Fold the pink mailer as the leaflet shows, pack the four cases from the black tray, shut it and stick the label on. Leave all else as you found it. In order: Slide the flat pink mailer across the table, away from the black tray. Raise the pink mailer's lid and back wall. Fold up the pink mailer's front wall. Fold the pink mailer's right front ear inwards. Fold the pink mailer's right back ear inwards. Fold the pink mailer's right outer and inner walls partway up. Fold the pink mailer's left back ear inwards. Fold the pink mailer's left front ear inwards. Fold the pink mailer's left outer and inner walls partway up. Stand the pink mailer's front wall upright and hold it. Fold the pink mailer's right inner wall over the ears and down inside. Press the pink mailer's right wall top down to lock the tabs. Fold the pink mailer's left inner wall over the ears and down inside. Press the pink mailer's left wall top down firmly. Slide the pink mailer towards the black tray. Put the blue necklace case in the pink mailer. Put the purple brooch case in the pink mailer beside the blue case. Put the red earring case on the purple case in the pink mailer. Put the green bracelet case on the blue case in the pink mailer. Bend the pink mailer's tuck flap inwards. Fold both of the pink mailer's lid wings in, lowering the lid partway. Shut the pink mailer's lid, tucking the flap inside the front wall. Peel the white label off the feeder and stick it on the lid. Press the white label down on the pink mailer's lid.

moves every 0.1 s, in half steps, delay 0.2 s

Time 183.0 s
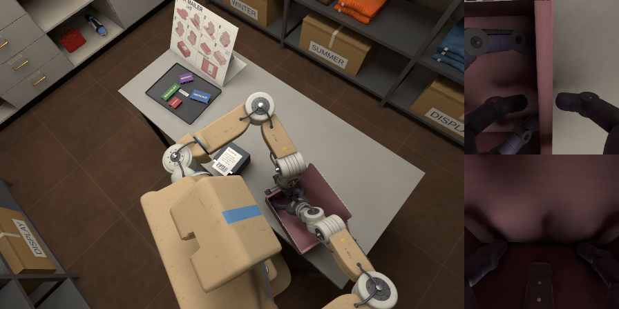C566 R528778324468576557413500451076t500454646i500547647e569702237 L526774328500600500451500587027t500522630i500479630e502681369

Ri500498501 L484450523
L491486513
L495510504
L499514502
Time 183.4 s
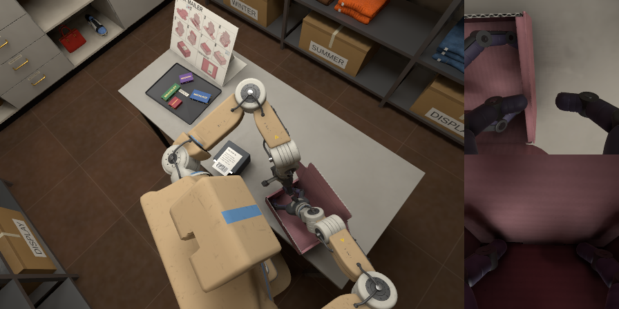C566 R528778324468576557413500451076t500454646i500546647e569702237 L523761332501600500451500587027t500522630i500479630e497668372

L497512501
L497512501
L497516501i500500501
L496520503i500500503
